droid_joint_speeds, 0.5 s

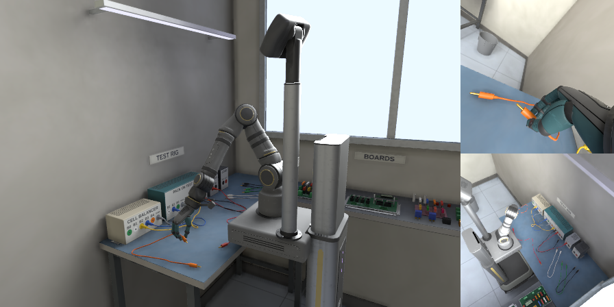R joints 12 25 55 135 -119 7 91, 309 284 78, -1 -3 -100, 48 88 -3, 6, tips 13 31 104, 17 51 106, 3 49 105. Torso joints 577. Base. Camera -374 1068 625, 50 -84 -22, -86 -51 -2

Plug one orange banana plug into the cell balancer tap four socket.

[-0.28, -0.06, -0.13, -0.12, 0.68, 0.58, 0.17, 1.00, 0.000, 0.000, 0.000, 0.000, 0.000, 0.000, 0.000, 0.000, 0.000, 0.001, 0.000, 0.000, 0.000]
